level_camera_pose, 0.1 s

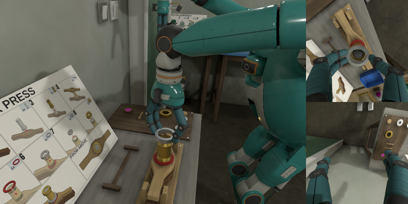R 45 178 1036, 0 100 0, -5 0 -100, 126, tips 0 -75 146, 12 74 147, -12 74 147. L 40 330 477, -1 100 0, 70 1 -71, 48, tips 0 36 145, 12 -29 147, -12 -29 147. Camera 473, 1 45 89, 100 -2 0
R511545509500600500495500400126t500500500i500500500m500500500 L510583369499600500570501429048t500500500i500500500m500500500

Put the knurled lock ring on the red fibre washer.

L510584370499600500570501429034t500488498i500509498m500510498
